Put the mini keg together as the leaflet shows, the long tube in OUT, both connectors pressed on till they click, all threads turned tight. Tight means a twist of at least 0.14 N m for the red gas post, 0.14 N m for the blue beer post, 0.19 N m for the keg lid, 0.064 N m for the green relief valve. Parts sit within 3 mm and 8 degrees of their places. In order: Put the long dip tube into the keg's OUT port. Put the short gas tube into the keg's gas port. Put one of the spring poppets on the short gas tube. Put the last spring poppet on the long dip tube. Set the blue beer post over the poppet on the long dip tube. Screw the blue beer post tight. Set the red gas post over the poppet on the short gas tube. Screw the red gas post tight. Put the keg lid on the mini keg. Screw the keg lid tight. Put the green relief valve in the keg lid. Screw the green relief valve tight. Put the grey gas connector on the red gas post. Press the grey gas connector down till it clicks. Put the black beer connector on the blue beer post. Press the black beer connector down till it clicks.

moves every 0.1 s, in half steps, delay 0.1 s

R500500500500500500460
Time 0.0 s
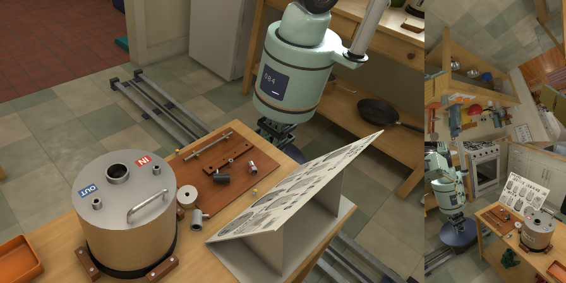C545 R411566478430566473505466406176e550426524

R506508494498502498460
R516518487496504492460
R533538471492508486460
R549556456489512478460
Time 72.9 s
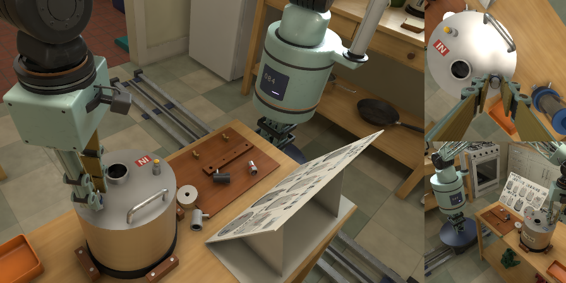C545 R455617336500600500489500401018e518491426

hold
hold
R500500500500508500500
R500500500500538500500
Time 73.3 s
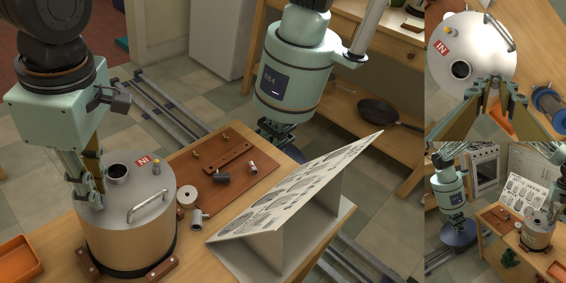C545 R455617336500600500489500401018e518491426

R500500500500566500500
R500500500500580500500
R500500500500582500500
R500500500500582500500
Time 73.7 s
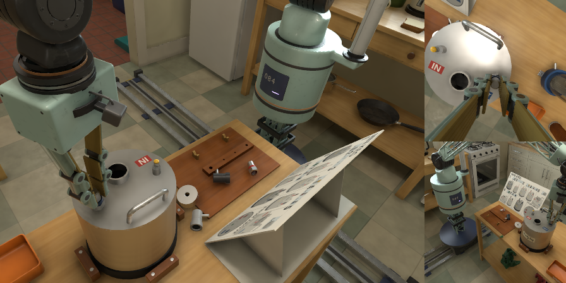C545 R455617336500600500443500418018e518491426

R500500500500582500500
R500500500500582500500
R500500498500582500500
R500500498500584500500
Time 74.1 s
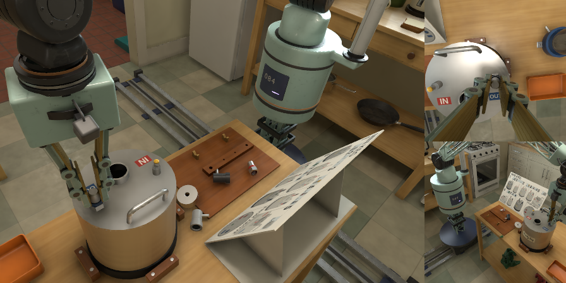C545 R455617336500600500406500466018e518491426

R500500498500582502500
R500500500500582502500
R498500498500582500500
R498500500500582500500
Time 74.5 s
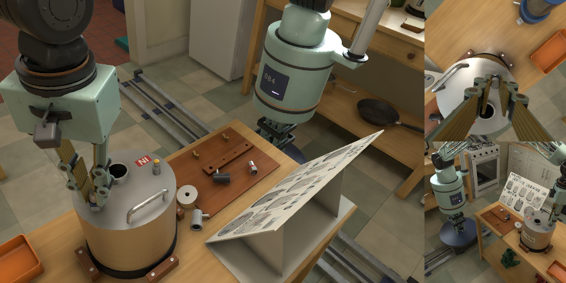C545 R455617336500600500402500519018e518491426

R498500498500582500500
R500500498498582502500
R500500498498582502500
R498500500500582502500
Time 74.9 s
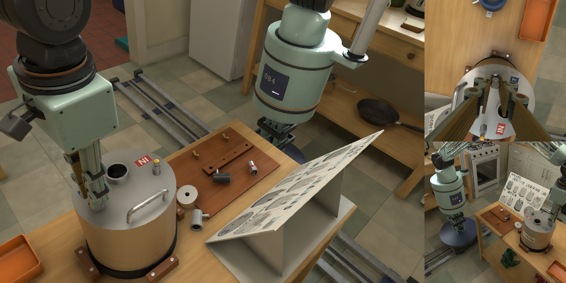C545 R455617336500600500437500578018e518491426

R498500500500582500500
R498500500500582500500
R498500500500582500500
R498500500500584500500
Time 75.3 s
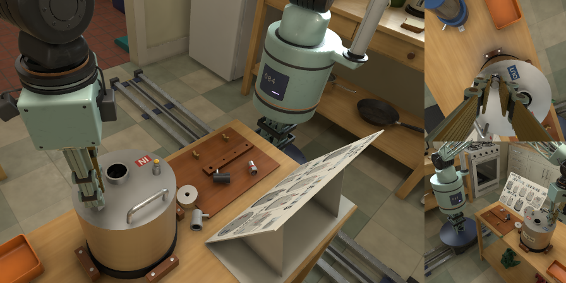C545 R455617336500600500486500599018e518491426

R498500500500582500500
R498500500500582500500
R498500500500582500500
R498500500500582502500
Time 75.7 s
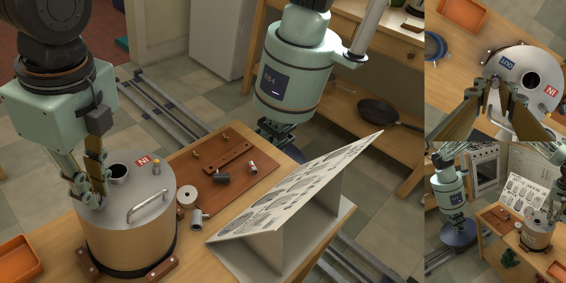C545 R455617336500600500553500585018e518491426

R498500500500582502500
R498500500500582500500
R498500500500582500500
R498500500500582502500
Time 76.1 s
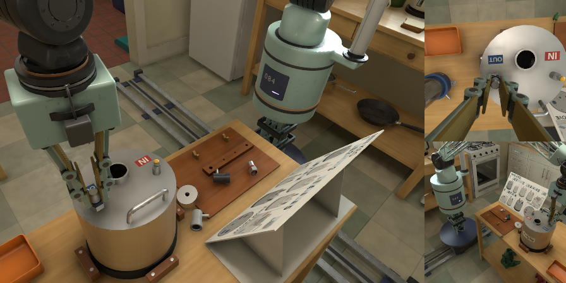C545 R455617335501600500592499538018e518491426

R500500500500584502500
R500500500500584500500
R500500500500580500500
R498500500500556500500
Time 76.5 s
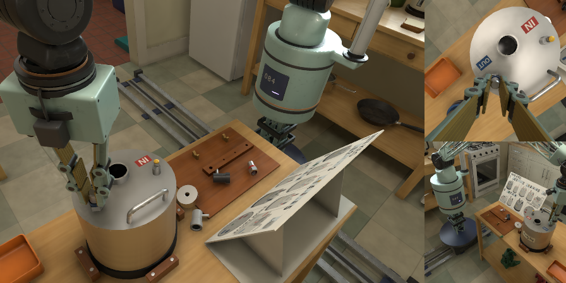C545 R455617335500600500597500477018e518491426

R500500500500524502500
hold
hold
R500500500500500500511
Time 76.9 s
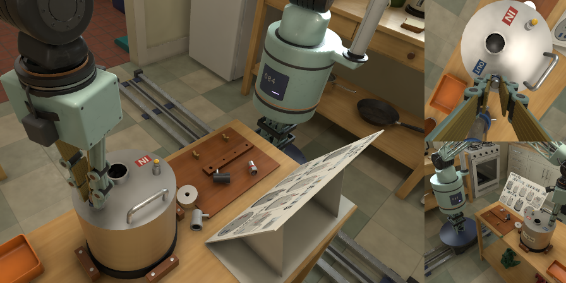C545 R455617335500600500592500460018e518491426

hold
hold
hold
hold
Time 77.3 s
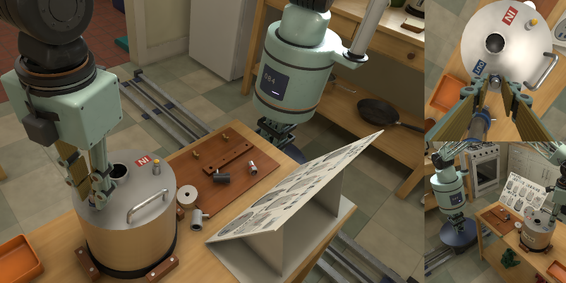C545 R455617335500600500592500460029e518491426

R500498500500476500500
R500498500500442500500
R500500500500422500500
R500502500500418500500
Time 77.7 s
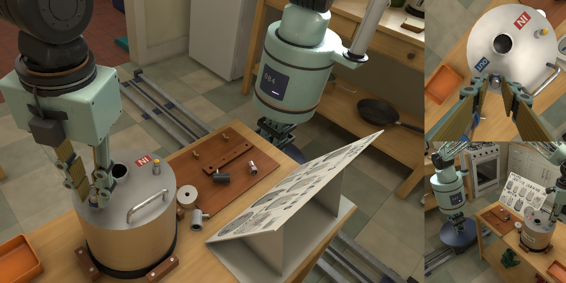C545 R455617335500600500599500486029e518491426

R500500500500416500500
R498500500500418500500
R498500500500418500500
R500500500500418500500
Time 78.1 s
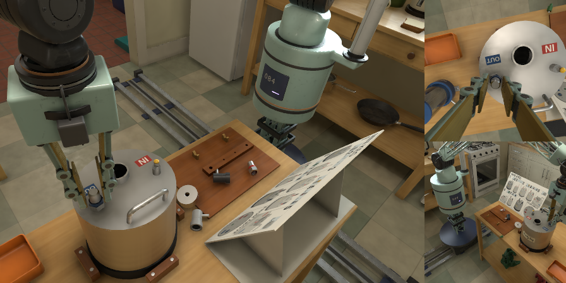C545 R455617335500600500585500553029e518491426

R502500500500418500500
R500500500500418500500
R500500500500418500500
R500500500500418500500
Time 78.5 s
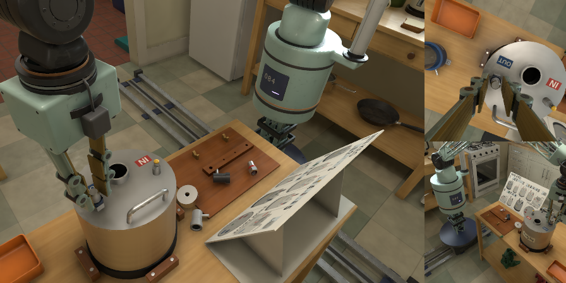C545 R455617336500600500538500593029e518491426

R500498500500418500500
R500500500500418500500
R500500500500418500500
R500500500500418500500
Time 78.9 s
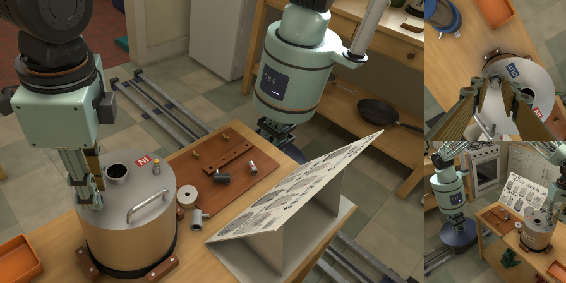C545 R455617336500600500477500597029e518491427

R500502500500418500500
R500500500500418500500
R500500500500418500500
R500500500500418500500
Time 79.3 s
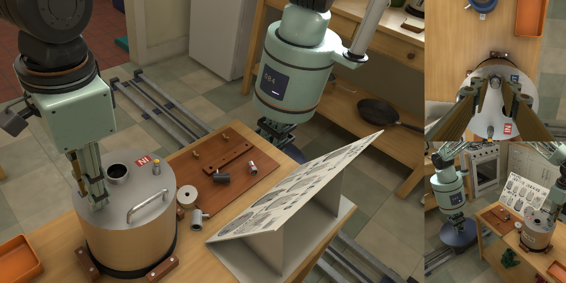C545 R455617336500600500425500566029e518491426

R500500500500418500500
R500500500500418500500
R500500500500418502500
R500500500500416502500
